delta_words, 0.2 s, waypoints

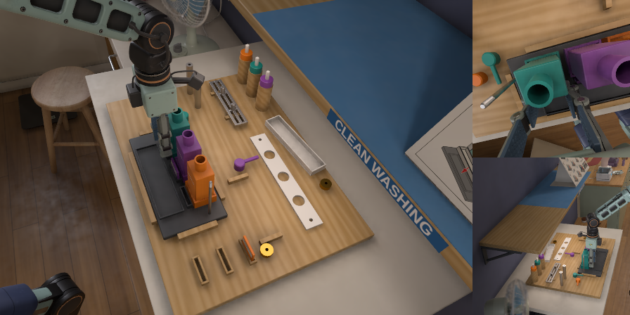R -121 599 519, 0 100 0, 42 0 -91, 42. Base. Camera 671, 6 78 62, 100 -8 0

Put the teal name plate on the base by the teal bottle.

R down 4 tipaway 0 close 9 B500500500
